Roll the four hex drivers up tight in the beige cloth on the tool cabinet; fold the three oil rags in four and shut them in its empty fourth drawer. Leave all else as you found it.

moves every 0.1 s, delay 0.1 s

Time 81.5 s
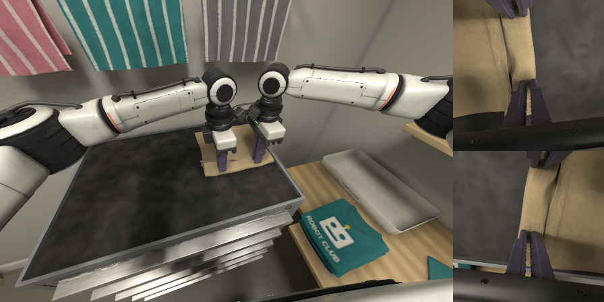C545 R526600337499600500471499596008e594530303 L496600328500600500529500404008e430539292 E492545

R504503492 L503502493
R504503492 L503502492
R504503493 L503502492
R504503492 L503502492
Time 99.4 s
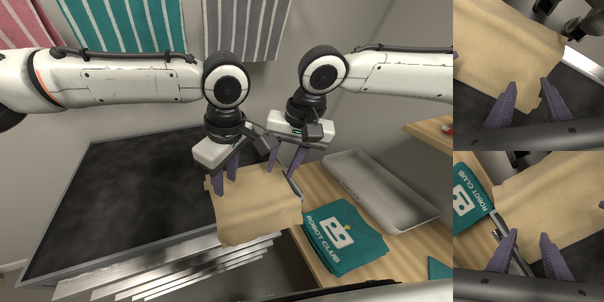C545 R537588317500600500409500542042e608520292 L499588305500600500446500416044e426518289 E492545

R495500511501515500500 L499500511500485500500
R495500510501515500500 L499500511500485500505
R495501510500515500500 L499501511501484500500
R495502510500515501505 L499502510501484500500
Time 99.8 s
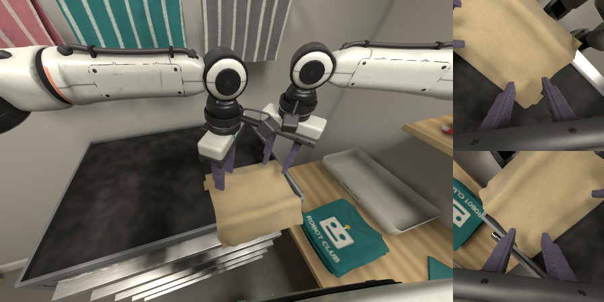C545 R535588321500600500421500562047e604520295 L499588310500600500467500405049e427518289 E492545

R495503509500515500500 L499503511500485500500
R495504509500515500500 L499504511500485500505
R494505509500515500500 L499505511500485500500
R494505509500515500505 L500505511500485500503
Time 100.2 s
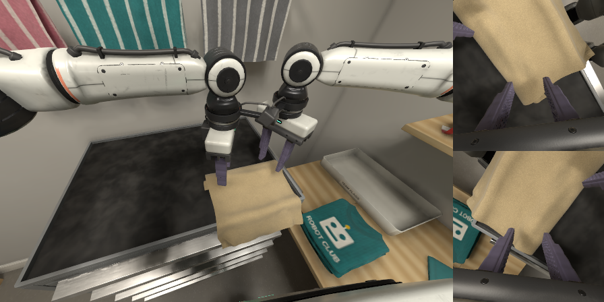C545 R533590325500600500438500578052e601520297 L498589315499600500491500400054e428519289 E492545

R494506509501515500500e492497504 L500505511501485500500e503499500
R494506509501515500500 L500506511501484500500e503499500
R493506508500515500500 L500507510500484500500e504501501
R494507508500515500503 L500507510500486500503
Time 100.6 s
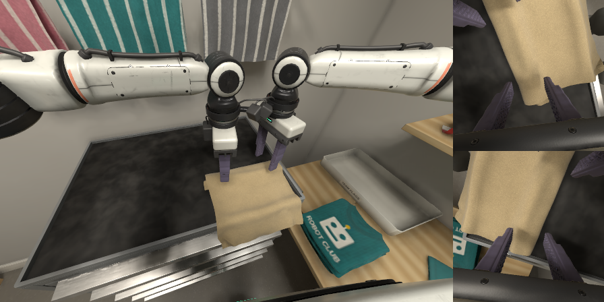C545 R530592329500600500458500591057e598520299 L498592320499600500515500401057e430519290 E492545

R496506506500511500500 L500505508500490500500
R497503504500506500500 L500503504500493499500
R498501502500503501500
hold
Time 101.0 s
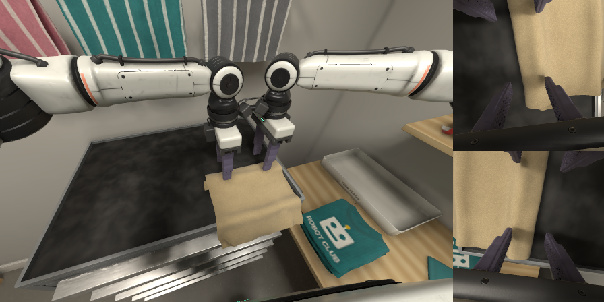C545 R528594332500600500471500596060e596520300 L498594322500600500529500404060e430521290 E492545

L500500501
hold
L500500500
R501501498 L501501498
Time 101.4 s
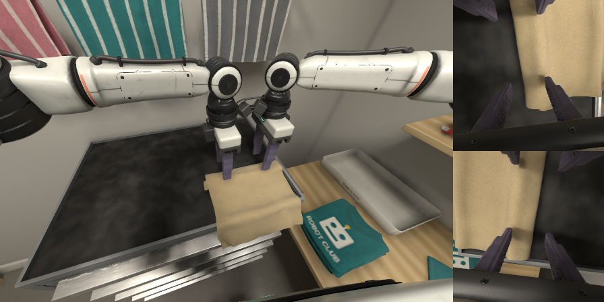C545 R528594332499600500472500596060e596521300 L498594322500600500529500404060e430521290 E492545

R501502496 L502502497
R500503493 L504503495
R500505492 L505505494500500501500
R500507494 L504507495
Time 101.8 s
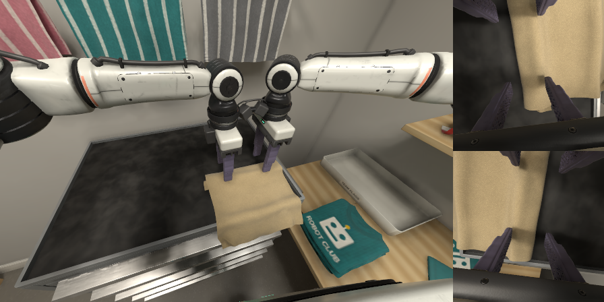C545 R528595330499600500472500596060e597521300 L499595321500600500529500404060e430521290 E492545

R500508497 L502508497
R500508498 L500509499
R500509499 L500509499
R500511500 L500510499
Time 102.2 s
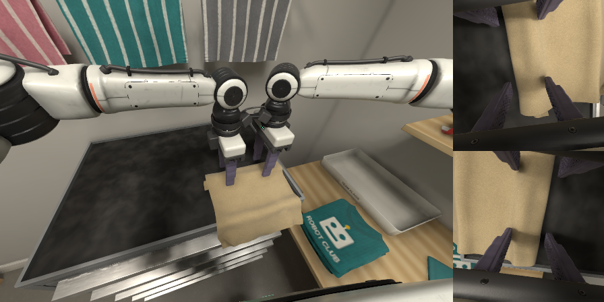C545 R528599328499600500472500596060e598523300 L500599320499600500529500404060e431523291 E492545

R500511500 L500511500
R500508500 L500508501
R500505500 L500505500
hold
